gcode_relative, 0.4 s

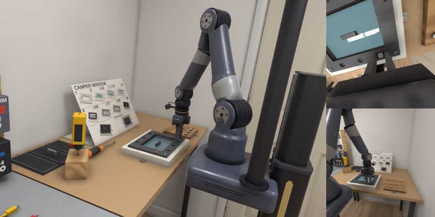R 305 -151 60, -1 -1 -100, 2 -100 1, 26. Base. Camera -28 899 481, 37 -90 -25, -91 -40 11

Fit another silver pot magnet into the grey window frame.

G91 G1 X2.1 Y-41.1 Z7.7
